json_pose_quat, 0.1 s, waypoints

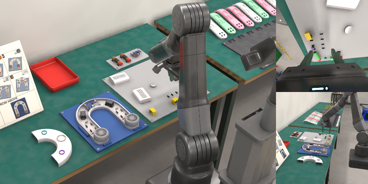R 442 -270 64, 0 -29 -96, 100 -3 0, 63. Base. Camera -643 893 1259, 59 -51 -62, -62 -78 6
{"arm": {"position": [0.442, -0.270, 0.064], "rotation": [0.103, 0.709, 0.690, -0.103], "gripper": 0.063}, "base": [0.000, 0.000, 0.000]}

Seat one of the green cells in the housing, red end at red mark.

{"arm": {"position": [0.416, -0.335, 0.058], "rotation": [0.131, 0.633, 0.755, -0.108], "gripper": 0.064}}
